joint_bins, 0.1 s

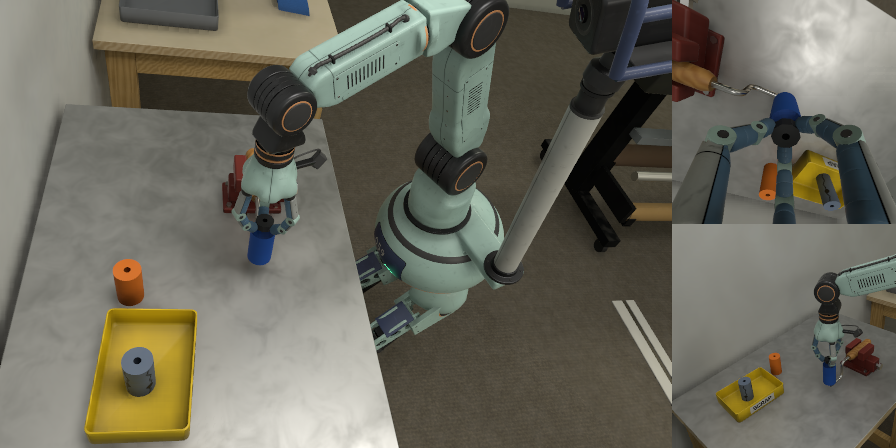R joints -11 4 93 -2 71 -56, 434 80 139, 0 0 -100, 38 93 0, 25, tips 0 -19 146, 20 11 146, -16 10 146. Torso joints 148. Base. Camera 706 622 828, -42 -53 -73, -88 42 20

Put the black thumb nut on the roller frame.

128 128 128 128 129 170 18 128 128 128 128 128 128 128 128 128 128 128 128 128
